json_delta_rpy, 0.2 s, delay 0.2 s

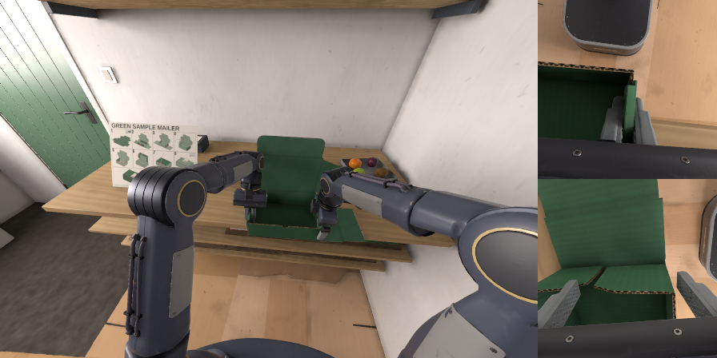R 485 -121 915, 24 0 -97, -97 2 -24, 110. L 467 125 895, -36 0 -93, -4 100 2, 9. Base. Camera 59 22 1416, 79 7 -61, 10 -100 1

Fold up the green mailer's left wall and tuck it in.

{"right": {"grip": 0.99}, "left": {"position": {"x": -0.2, "y": -0.2, "z": 2.6}, "grip": 0.00}}
